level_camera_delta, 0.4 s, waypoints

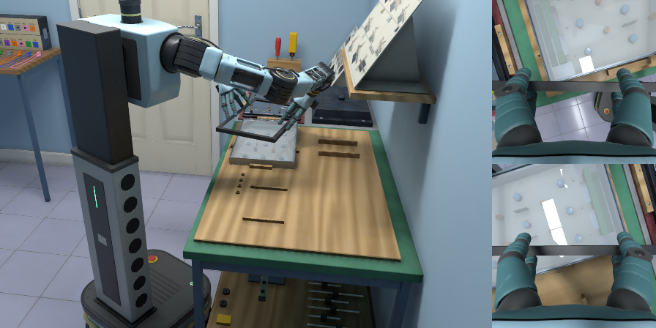R 185 675 1638, -45 87 20, 41 0 91, 112, tips 19 -66 131, 19 67 131, -19 67 131, -19 -66 131. L -18 677 1732, 44 88 -19, -41 1 -91, 112, tips 19 66 131, 19 -66 131, -19 -66 131, -19 67 131. Base. Camera 777, 1 47 88, 100 -2 0

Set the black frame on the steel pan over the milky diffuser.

R510505445500473501500i500500500m500495502r500505502 L500500390499472498500t500500500i500500500m500499500r500499500 B500500500
